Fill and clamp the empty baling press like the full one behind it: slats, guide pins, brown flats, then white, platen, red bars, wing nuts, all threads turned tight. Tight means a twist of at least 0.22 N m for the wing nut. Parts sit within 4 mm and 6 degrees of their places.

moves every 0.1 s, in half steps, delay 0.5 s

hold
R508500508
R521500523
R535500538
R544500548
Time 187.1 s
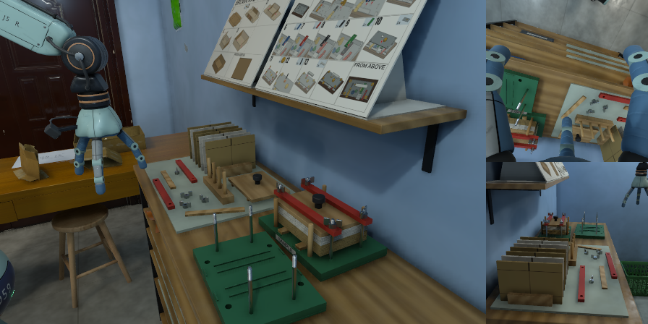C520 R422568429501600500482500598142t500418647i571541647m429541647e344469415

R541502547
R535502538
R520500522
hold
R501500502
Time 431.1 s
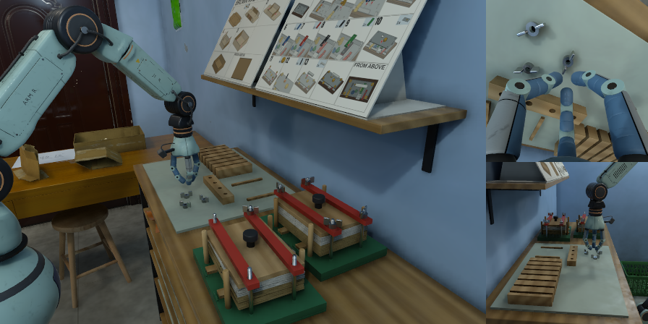C520 R450609512500600500465500594015t500485647i513507647m487507647e404494461

R500514500
R500504500i500501500
Rt500505500i496499500m505498500
hold
Rt500505500m505497500
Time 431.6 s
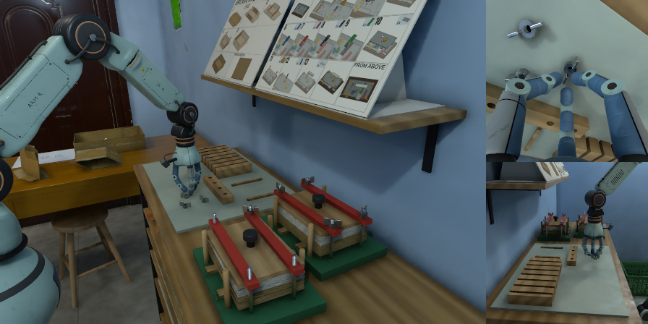C520 R451618512500600500462500593015t500485647i513507647m487507647e407498464

Rt500501500i496498501m505497500
Rm501499499
Rt500500499i497498501
Rt500507497i497498498m507495496
Rt500513494i492495494m513492493
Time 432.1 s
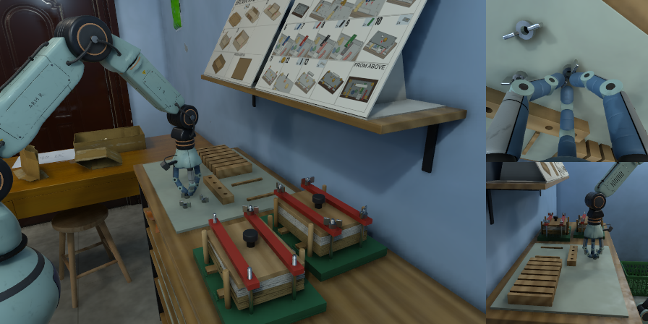C520 R451618512500600500462500593006t500489647i509505646m490506648e407498464

Rt500516492i487492490m517489489
Rm514490490
Rm513490491
hold
hold
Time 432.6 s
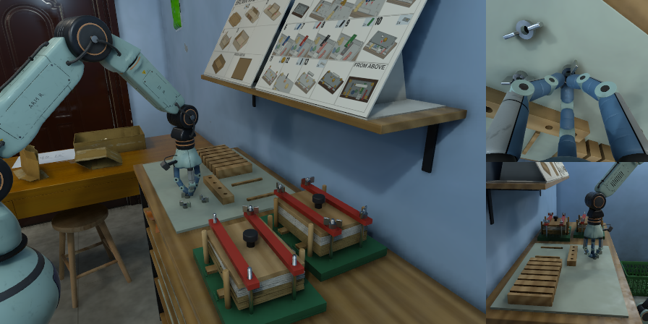C520 R451618512500600500462500593002t500489647i507504646m494505646e407498464

R501478498
R506456490
R520446466t500510495i492494495m507492495
R538450440501498502500
R548454425i492494494
R551458418499498502500
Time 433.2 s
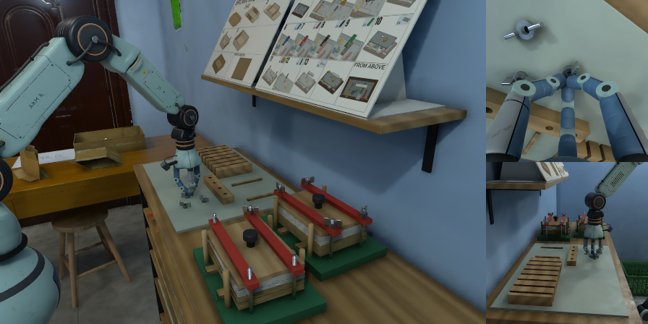C520 R451615512500600500462500593000t500490647i506504645m495505646e406498464

R550462416
R550464416498498501500t500511494i491493494m508491494
R550466416m507492495
R550466416498498501500i492493494
R550468416498496501500t500512494i490492493m508491494
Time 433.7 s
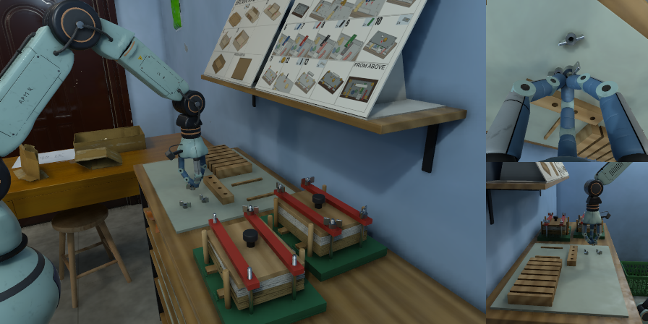C520 R462602493499600500461499592001t500490647i507504645m494504646e406490452

R552468414t500511495i492493494m507491495
R552468414499498498500
R552470414499498498500t500511494i491492494
R552472414i492493495m507492495
R554476413500498500500t500512494i492492494
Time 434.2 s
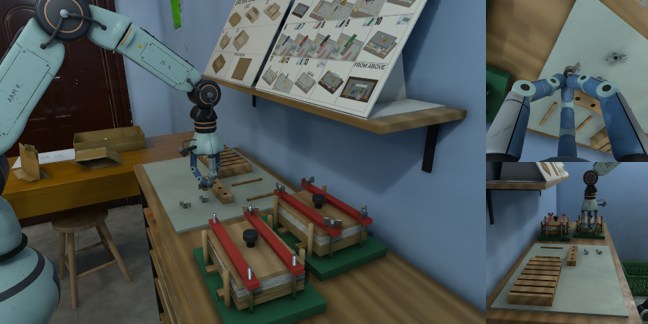C520 R474594472498600500459500591001t500490647i507504645m494504646e408487442

R555478413499496498500t500511494i492493494
R553480411
R553486411499498498500t500512494i492492494
R555492413501498498500i493493494
R555498413501498496500m506492495
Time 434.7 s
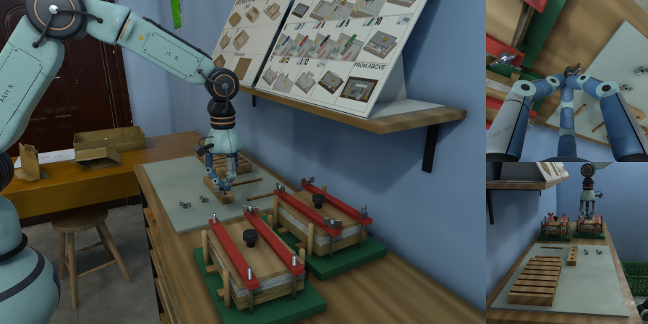C520 R490585446499600500457499590001t500490647i506504645m494504646e412487432

R557502412501496496500
R557504412501496496500t500513493i491492493m508491494
R557508412501498496500t500512494i493493495m506492496
R557510412501498496500
R555510417500498494500t500513493i491491494m508491495
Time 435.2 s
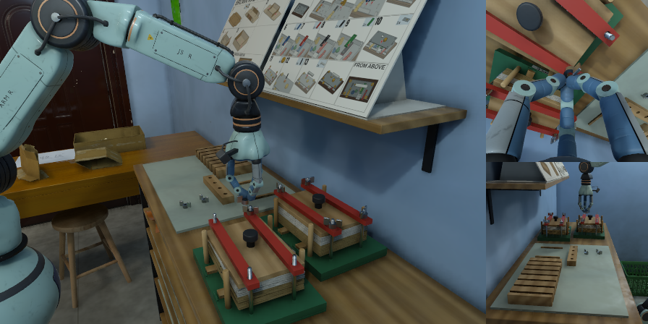C520 R505583421501600501454500589001t500490647i506504645m494504646e421492423

R544508432500498494500t500514492i490490492m509490493
R530506451501498496500t500515492i488489491m511489492
R514502476t500513493i491491493m508491494
Rt500511494i493493495m505493496
R500500500
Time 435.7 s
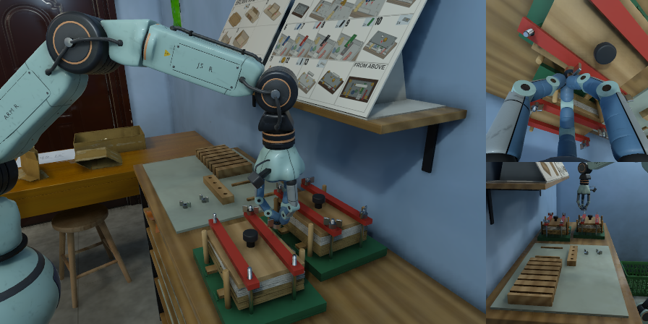C520 R519584400504600502452500588001t500490647i506504645m494504647e432503411

Rt500512494
R501502498
R499504488499500496500
R496506478498500494500
R495504474
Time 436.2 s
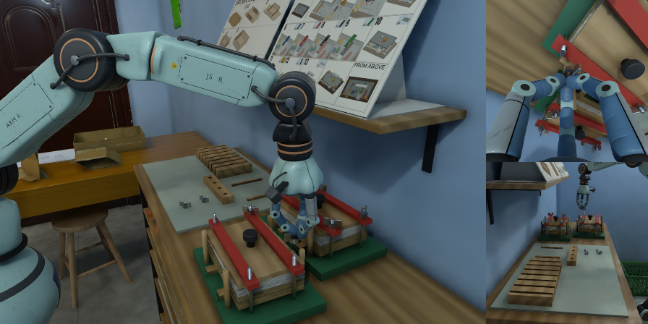C520 R523585393506600503451500587001t500489647i506503645m494504647e435508407

R496506478501500496500t500513493i493492494
R498508486
R500508494
R500510500
R501510502
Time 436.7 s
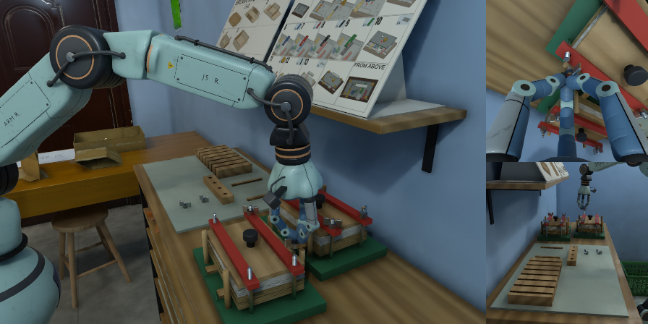C520 R523586389509600502451502587001t500489647i506503645m494504647e434506406

R500510500
R500512500
hold
R500502500i494492495
hold
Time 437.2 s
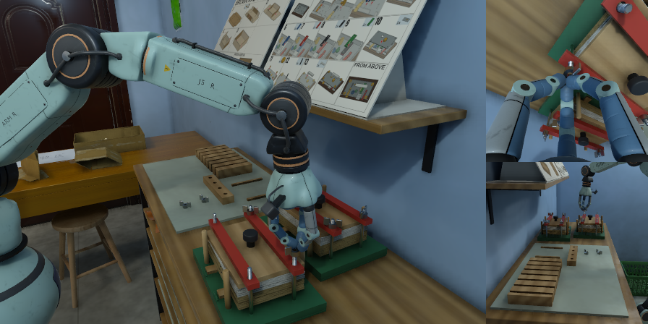C520 R523589387510599503451503587001t500489647i506503645m494504647e434506405

hold
R500510500t500518489i487487489m513488490
R500518500t500517490i486489489m514489490
R500514500t500506497i495496497m505496497
Rt500499500i502501501m499501500
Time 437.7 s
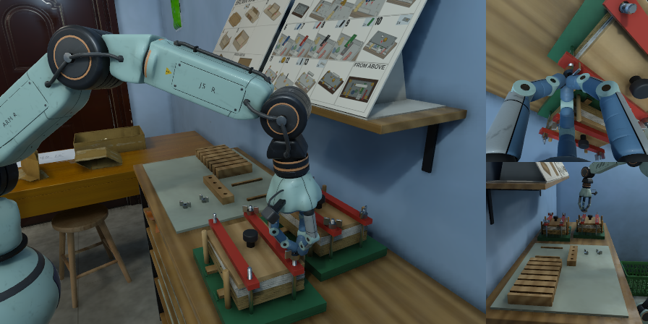C520 R523590387510599503451503587001t500489647i506503645m494504647e434507405

Rt500497500i504502501m497502500
Rt500496500i506504502m496503500
Rt500484499i519512503m485509500
Rt500479498i528517503m482511500
Rt500486499i532519504
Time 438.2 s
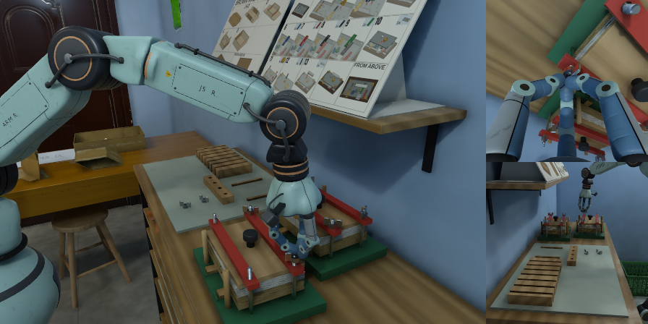C520 R523592387511599502451503587002t500487647i505503643m492504647e435507405

R498506501t500496500i530517504m492505500
Ri505502501
Ri493496501
R500500500i490494501
Ri493496500
